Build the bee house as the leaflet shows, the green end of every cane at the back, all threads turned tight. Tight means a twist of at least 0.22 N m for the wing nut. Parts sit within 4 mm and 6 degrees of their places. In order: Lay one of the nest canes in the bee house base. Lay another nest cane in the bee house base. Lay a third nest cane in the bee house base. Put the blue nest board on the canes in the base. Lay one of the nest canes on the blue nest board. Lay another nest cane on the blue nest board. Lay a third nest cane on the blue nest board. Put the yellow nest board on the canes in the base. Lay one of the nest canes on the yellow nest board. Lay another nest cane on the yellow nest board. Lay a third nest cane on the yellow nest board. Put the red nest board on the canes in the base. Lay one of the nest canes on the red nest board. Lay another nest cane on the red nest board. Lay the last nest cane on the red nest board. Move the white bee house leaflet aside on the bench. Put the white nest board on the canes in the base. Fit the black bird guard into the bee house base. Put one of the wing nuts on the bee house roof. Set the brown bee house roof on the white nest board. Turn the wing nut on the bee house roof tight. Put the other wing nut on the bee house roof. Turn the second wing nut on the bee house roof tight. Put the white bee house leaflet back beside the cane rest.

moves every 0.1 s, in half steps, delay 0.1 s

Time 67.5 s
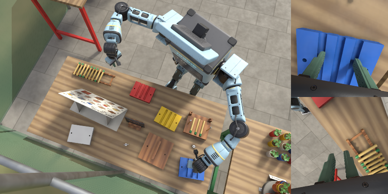C570 R439833435500600500431500428020e454783511 L574880260500600499598500479062e626791306

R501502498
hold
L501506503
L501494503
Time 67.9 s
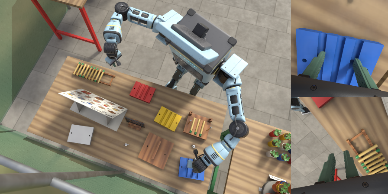C570 R439833435500600500431500428020e454783511 L574880260501600499598499479062e626791306

R500498500 L502478501
L498454492501498503500
L494444483502494501500
L494456478500492500500
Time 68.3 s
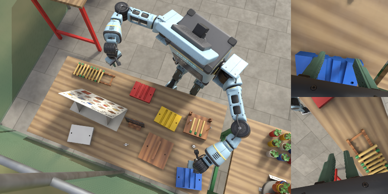C570 R439833435500600500431500428020e454783511 L574874259500600500598500480062e627789306

L492474477500494500500
L495490485
L499498495
hold
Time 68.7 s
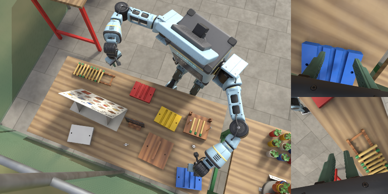C570 R439833435500600500431500428020e454783511 L573869255500600500599500483062e624788306

hold
L512500503500498500500
L528500504500496500500
L544500507500496500500
L554500510500496500500
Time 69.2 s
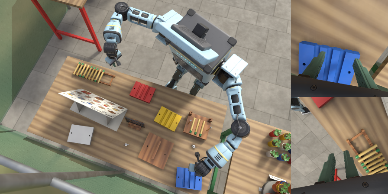C570 R439833435500600500431500428020e454783511 L576869255500600500599500485062e627787306

L549500507500496500500
L534500506500496500500
L517502503
hold
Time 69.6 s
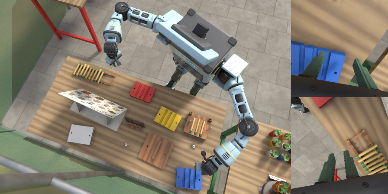C570 R439833435500600500431500428020e454783511 L585868257500600500599500488062e637786308

hold
hold
B504500500
B517499500
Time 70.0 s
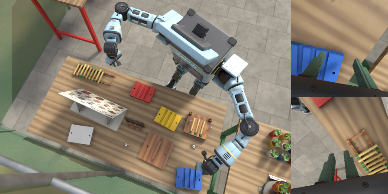C570 R439833435500600500431500428020e454783510 L586868257500600500599500488062e637787307

B533498500
B544498500
B548498499
B544498499
